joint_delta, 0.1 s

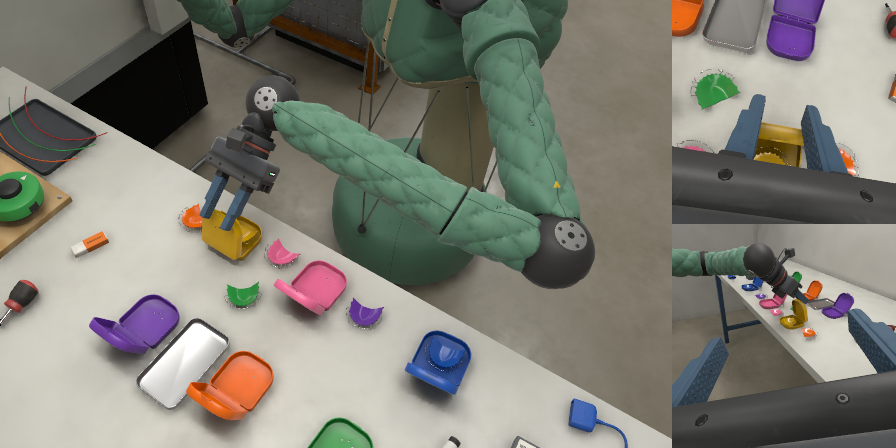R joints 39 19 -16 123 -81 71 -40, 636 -7 245, -3 100 -7, 95 5 29, 110. L joints 48 73 -43 131 -146 94 78, 693 471 99, 66 42 -63, 53 -84 0, 34. Torso joints 500. Camera 754 1113 867, -24 -57 -79, -92 39 1

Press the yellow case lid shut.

L502498510506561522504500
